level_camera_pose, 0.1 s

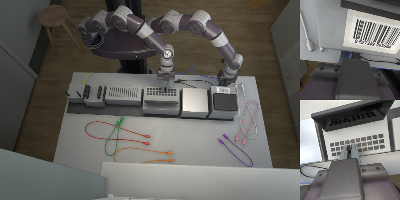R 66 1040 533, -3 86 -51, -100 1 6, 13. L 411 1093 574, -2 99 -11, -100 -1 6, 15. Base. Camera 1139, -2 91 41, 100 2 0
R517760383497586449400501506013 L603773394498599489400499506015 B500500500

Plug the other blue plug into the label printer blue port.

R516766384497588452400500507013 L603774392498599489400499506000
